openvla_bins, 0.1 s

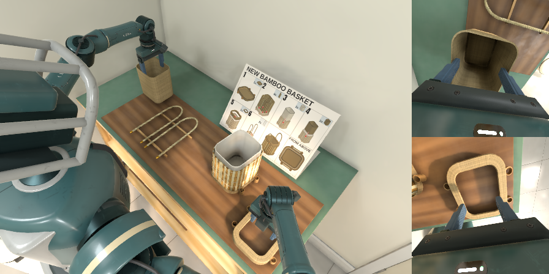R 182 286 805, -1 63 78, 70 56 -44, 68. L -244 -318 1179, 0 63 78, -71 55 -44, 89. Base. Camera 901, 0 -63 -78

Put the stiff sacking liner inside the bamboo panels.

128 128 128 128 128 128 157 128 126 125 128 128 128 219 128 128 128
